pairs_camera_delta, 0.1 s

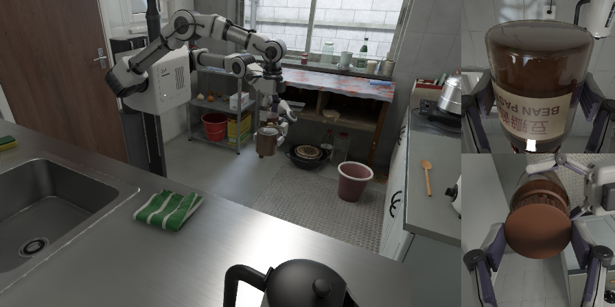R 137 -138 1028, -1 87 49, 60 -39 70, 68. L 134 -51 1077, -49 44 -76, 87 25 -42, 80. Camera 582, 1 -87 -50

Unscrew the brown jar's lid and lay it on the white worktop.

R: position x=-11 y=-1 z=-22 rotation rx=+0.0 ry=+4.7 rz=+2.8 grip=-10 | L: position x=+0 y=-1 z=-1 grip=-10
